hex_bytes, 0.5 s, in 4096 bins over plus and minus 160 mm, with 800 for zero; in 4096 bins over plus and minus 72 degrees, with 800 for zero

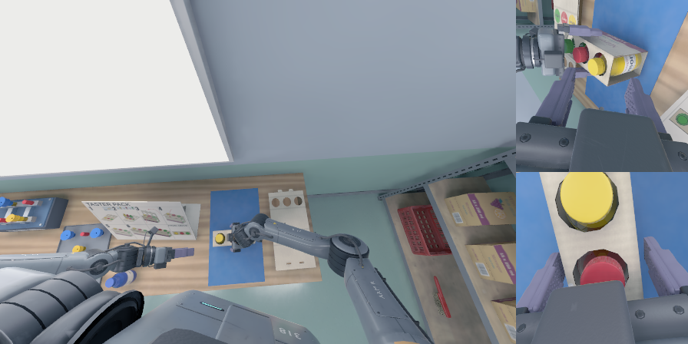R -120 895 6, -34 94 -2, -8 0 100, 94. L -288 774 -50, 77 64 6, -64 77 -1, 60. Base. Head 15 69. Camera 971, 0 93 36, 100 0 0

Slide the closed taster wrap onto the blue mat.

7BF74242A8008008000008008008008008008005BC800800800800800
